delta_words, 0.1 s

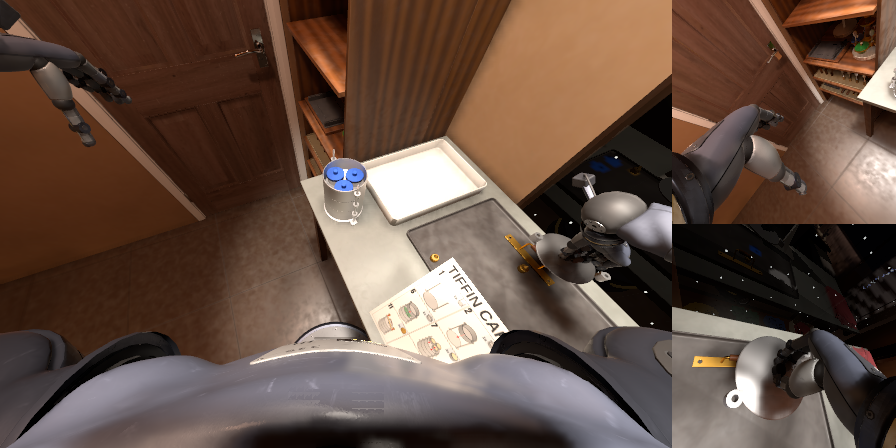R 585 521 216, 0 100 -1, 99 0 -11, 11, tips 14 33 124, 26 60 126, 5 59 125, -10 43 56, -22 42 51. L -403 242 360, 0 100 0, 1 0 -100, 96, tips 15 12 123, 21 -106 124, 4 -106 125, -13 -107 122, -28 -104 102. Base. Camera 1485, 0 86 51, 100 0 0

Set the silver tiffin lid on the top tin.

R left 27 up 15 away 43 ccw 9 close 11t504530487i495482493m500487493r500500500l500500500 L right 0 B500500500
